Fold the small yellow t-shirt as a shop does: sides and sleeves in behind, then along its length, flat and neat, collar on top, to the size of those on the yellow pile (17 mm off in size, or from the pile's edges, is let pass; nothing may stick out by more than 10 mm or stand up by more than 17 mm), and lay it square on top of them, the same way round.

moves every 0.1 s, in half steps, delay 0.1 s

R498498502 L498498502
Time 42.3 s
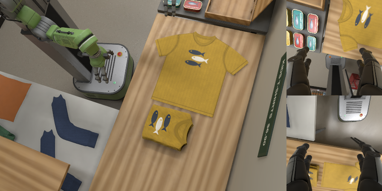C570 R403763369500600500514500599126t518426647i518574647m482574647r482426647e339726404 L485751446500600500486500401126t518574647i518426647m482426647r482574647e417709475

B503499499
B509497496
B518494491
B527491487
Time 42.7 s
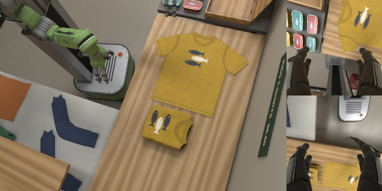C570 R404762367500600500515500599126t518426647i518574647m482574647r482426647e342726402 L488751443500600500485500401126t518574647i518426647m482426647r482574647e421709472

B535489483
B541487481
B546485478
B550483476
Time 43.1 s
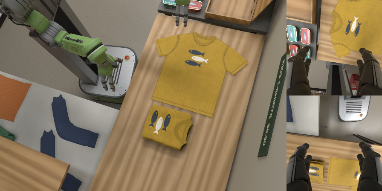C570 R418763352500600500521500598126t518426647i518574647m482574647r482426647e355726394 L507752422500600500479500402126t518574647i518426647m482426647r482574647e438709459

B552483475
B551483476
B549483477
B546484478
